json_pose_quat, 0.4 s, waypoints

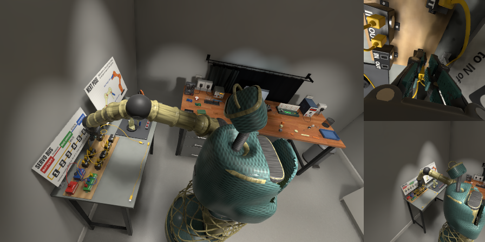R 884 -317 73, 11 -29 -95, 99 -7 14, 13. Base. Camera 400 503 1140, -10 -71 -70, -99 -1 15
{"arm": {"position": [0.884, -0.317, 0.073], "rotation": [0.146, 0.730, 0.665, -0.058], "gripper": 0.013}, "base": [0.000, 0.000, 0.000]}

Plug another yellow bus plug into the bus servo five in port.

{"arm": {"position": [0.885, -0.317, 0.067], "rotation": [0.146, 0.730, 0.665, -0.059], "gripper": 0.000}}
